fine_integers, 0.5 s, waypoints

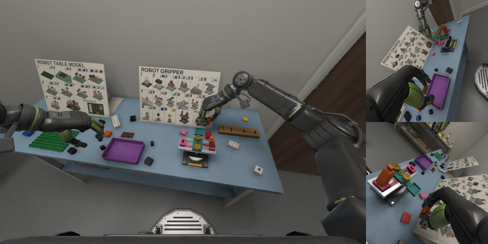R 521 -123 943, 0 0 -100, -2 100 0, 13, tips 15 32 124, 24 60 125, 7 60 125, -10 43 56, -22 42 50. L 338 306 1038, 0 0 -100, -64 77 0, 31, tips 15 -24 124, 24 -70 126, 6 -70 125, -10 -40 66, -21 -39 59. Base. Head 0 49. Camera 100 1 1404, 66 0 -75, 0 -100 0
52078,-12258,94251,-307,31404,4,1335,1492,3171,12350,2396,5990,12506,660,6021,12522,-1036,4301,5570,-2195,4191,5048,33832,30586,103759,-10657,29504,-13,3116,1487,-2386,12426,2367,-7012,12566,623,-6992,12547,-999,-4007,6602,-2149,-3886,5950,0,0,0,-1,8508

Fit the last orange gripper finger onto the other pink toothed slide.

52057,-12342,94255,-305,31398,-6,0,1716,5407,11516,2164,4728,12025,581,4822,11904,-1058,4330,5560,-2153,4191,5037,33832,30495,103778,-10651,29510,-6,3136,1550,-2389,12458,2387,-7028,12568,621,-6987,12550,-1002,-4015,6609,-2106,-3935,5911,45,-2161,1074,-17,8499
